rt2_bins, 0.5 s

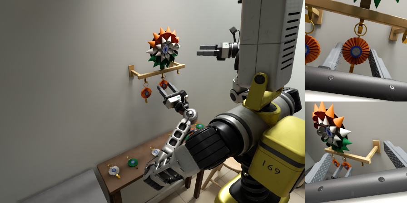R 417 -126 593, 80 60 -7, 60 -80 -2, 110. L 480 38 423, 93 0 36, 1 -100 -1, 54. Camera -160 530 801, 72 -47 -50, -55 -83 -1

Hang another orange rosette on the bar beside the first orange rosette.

0 128 128 128 128 128 128 0 130 128 118 128 128 128 139
